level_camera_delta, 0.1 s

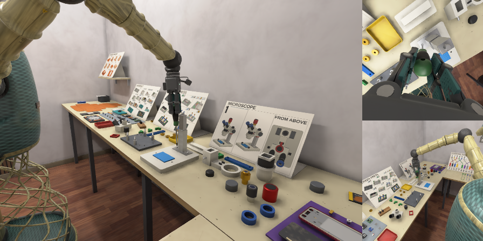R -25 177 897, 7 99 -9, -16 -7 -98, 30. Base. Camera 393, 0 25 97, 100 -2 0

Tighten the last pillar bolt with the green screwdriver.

R500502500500500500488 B500500500
